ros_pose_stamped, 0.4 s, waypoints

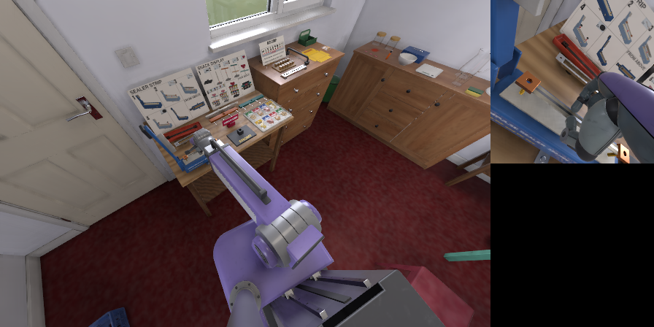R 651 138 84, 0 -1 -100, 98 22 0, 0, tips 18 36 105, 19 58 104, 7 33 70, -8 28 64, -17 31 56. Base. Camera 19 141 831, 49 -23 -84, -43 -90 0
pose: {position: {x: 0.6514, y: 0.1384, z: 0.0838}, orientation: {x: 0.625, y: 0.780, z: -0.003, w: 0.004}}
gripper: {position: 0.0000}
thumb: {thumb_x: 0.0176, thumb_y: 0.0360, thumb_z: 0.1045}
index: {index_x: 0.0189, index_y: 0.0582, index_z: 0.1038}
middle: {middle_x: 0.0070, middle_y: 0.0328, middle_z: 0.0703}
ring: {ring_x: -0.0077, ring_y: 0.0284, ring_z: 0.0638}
little: {little_x: -0.0170, little_y: 0.0306, little_z: 0.0561}
base: {forward: 0.0000, left: 0.0000, turn_left: 0.000}

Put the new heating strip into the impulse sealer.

pose: {position: {x: 0.6506, y: 0.1388, z: 0.0801}, orientation: {x: 0.624, y: 0.781, z: -0.004, w: 0.004}}
thumb: {thumb_x: 0.0177, thumb_y: 0.0429, thumb_z: 0.1007}
index: {index_x: 0.0199, index_y: 0.0526, index_z: 0.1002}
middle: {middle_x: 0.0069, middle_y: 0.0329, middle_z: 0.0703}
ring: {ring_x: -0.0078, ring_y: 0.0285, ring_z: 0.0625}
little: {little_x: -0.0166, little_y: 0.0306, little_z: 0.0566}
base: {forward: -0.0001, left: -0.0001, turn_left: 0.000}
